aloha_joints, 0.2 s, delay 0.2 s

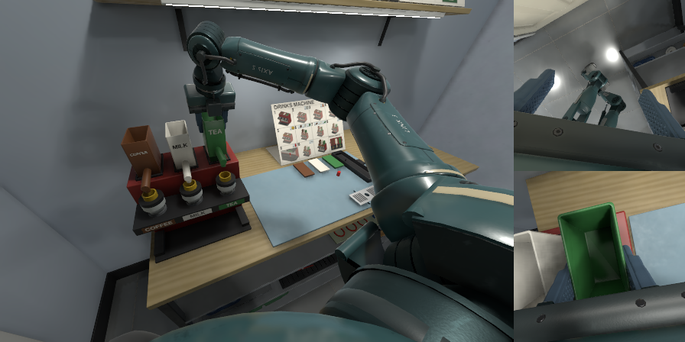R joints 106 40 -86 89 -98 92 61, 568 -208 320, 40 -6 -92, -20 -98 -3, 54. L joints 147 78 -116 108 -69 114 -108, 340 401 349, 0 -1 -100, 65 -76 1, 110. Torso joints 388. Base. Head -34 38. Camera 101 -48 528, 65 -44 -61, -56 -83 0
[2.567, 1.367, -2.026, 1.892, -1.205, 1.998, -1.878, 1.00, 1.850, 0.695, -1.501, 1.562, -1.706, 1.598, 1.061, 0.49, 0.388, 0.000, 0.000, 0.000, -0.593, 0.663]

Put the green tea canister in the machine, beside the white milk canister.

[2.567, 1.366, -2.026, 1.893, -1.204, 1.998, -1.877, 1.00, 1.813, 0.729, -1.494, 1.572, -1.702, 1.554, 1.044, 0.40, 0.388, 0.000, 0.000, 0.000, -0.591, 0.662]
